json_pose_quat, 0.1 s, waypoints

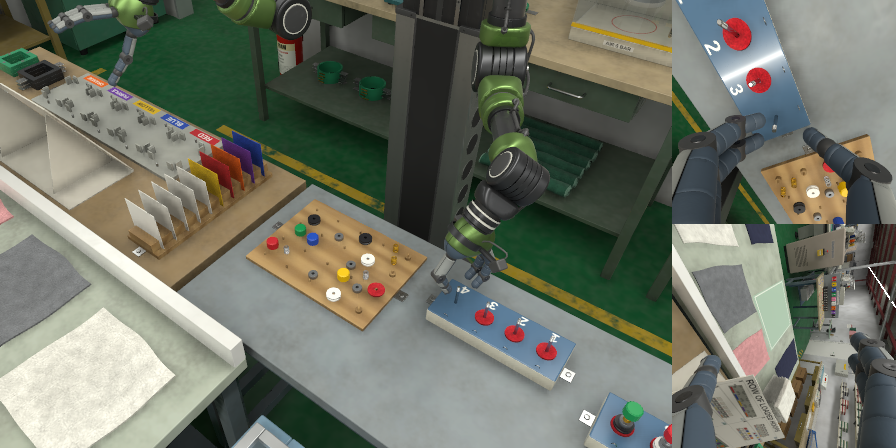R 648 -363 402, 87 -22 -44, 43 -11 90, 126, tips 0 -75 146, 12 74 147, -12 74 147. L 477 390 107, 0 0 -100, 88 -47 0, 38, tips 0 28 145, 12 -27 147, -12 -27 147. Base. Camera 1138 627 897, -56 -45 -69, -61 79 -1
{"right": {"position": [0.648, -0.363, 0.402], "rotation": [0.418, 0.668, 0.522, 0.326], "gripper": 0.126, "thumb": [0.000, -0.075, 0.146], "index": [0.012, 0.074, 0.147], "middle": [-0.012, 0.074, 0.147]}, "left": {"position": [0.477, 0.390, 0.107], "rotation": [0.001, -0.857, -0.515, -0.002], "gripper": 0.038, "thumb": [0.000, 0.028, 0.145], "index": [0.012, -0.027, 0.147], "middle": [-0.012, -0.027, 0.147]}, "base": [0.000, 0.000, 0.000]}

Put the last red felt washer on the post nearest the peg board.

{"left": {"position": [0.507, 0.281, 0.077], "rotation": [0.003, -0.860, -0.511, -0.001]}}
